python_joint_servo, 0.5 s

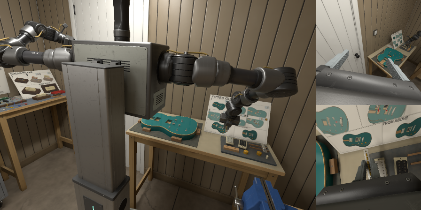R joints 84 70 -117 102 -28 -22 -70, 537 -487 967, 53 2 -85, 3 -100 0, 13. L joints 95 115 -57 113 -49 47 -106, 346 530 1435, 75 -59 -29, -66 -71 -25, 110. Torso joints 881. Base. Camera -499 -392 1422, 88 35 -33, 39 -92 6
right.servo_j([1.473, 1.223, -2.051, 1.784, -0.492, -0.384, -1.215])
right.gripper.move(0.013)
left.servo_j([1.662, 2.014, -0.989, 1.965, -0.856, 0.814, -1.849])
left.gripper.move(0.110)
torso.move(0.881)
base.move(0.000, 0.000, 0.000)

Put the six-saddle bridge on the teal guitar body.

right.servo_j([1.469, 0.916, -2.034, 1.964, -0.685, -0.688, -0.792])
right.gripper.move(0.000)
left.servo_j([1.662, 2.015, -0.990, 1.964, -0.856, 0.816, -1.850])
